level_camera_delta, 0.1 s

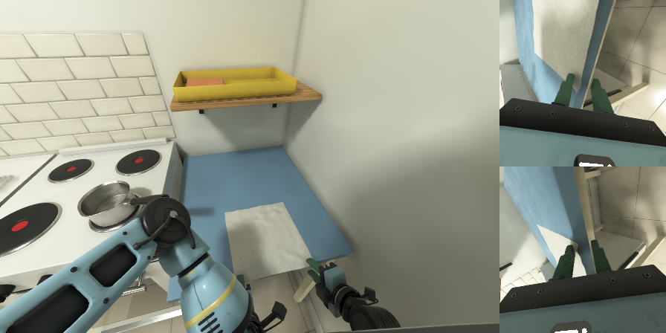R 202 603 203, -27 61 74, 15 79 -60, 30. L -25 604 155, -14 62 77, 14 78 -60, 31. Base. Head -3 40. Camera 1400, 0 64 76, 100 0 0

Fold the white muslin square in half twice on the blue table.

R501500497502500500495 L501498497502500501495 B500500500
